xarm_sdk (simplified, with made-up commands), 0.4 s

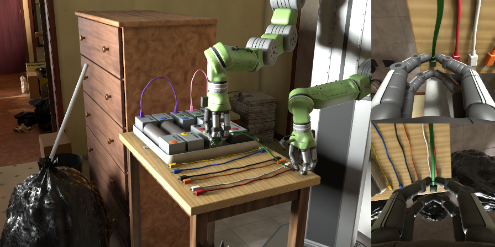R 600 -203 187, 0 0 -100, 61 79 0, 2, tips 19 -8 146, 18 10 146, -18 5 146, -18 -5 145. L 330 4 30, -13 9 -99, -55 -83 0, 7, tips 18 11 147, 18 -12 147, -18 -6 147, -18 8 147. Base. Camera 1674 410 636, -78 -54 -31, -56 83 0
right.set_servo_cartesian([600.5, -202.6, 186.9, 180.0, -0.1, 142.5])
right.set_gripper_position(11)
right.move_thumb(18.5, -7.9, 146.3)
right.move_index(18.4, 9.7, 146.4)
right.move_middle(-18.4, 4.8, 145.7)
right.move_ring(-18.4, -5.3, 145.4)
left.set_servo_cartesian([330.4, 4.2, 30.0, 180.0, 9.1, -33.6])
left.set_gripper_position(48)
left.move_thumb(18.2, 11.0, 146.7)
left.move_index(18.4, -12.0, 146.7)
left.move_middle(-18.4, -6.0, 147.2)
left.move_ring(-18.4, 8.0, 147.0)
base.move(0.0, 0.0, 0.0)

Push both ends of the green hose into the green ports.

right.set_servo_cartesian([600.4, -202.5, 187.0, 180.0, -0.1, 142.5])
right.set_gripper_position(0)
right.move_thumb(18.5, 10.1, 136.9)
right.move_index(18.4, -16.4, 131.8)
right.move_middle(-18.4, -18.9, 131.7)
right.move_ring(-18.4, 18.3, 131.4)
left.set_servo_cartesian([331.0, 3.6, 38.3, 179.8, 6.0, -33.6])
left.set_gripper_position(0)
left.move_thumb(18.2, -10.4, 136.4)
left.move_index(18.4, 15.8, 132.4)
left.move_middle(-18.4, 19.4, 130.9)
left.move_ring(-18.4, -17.5, 131.7)
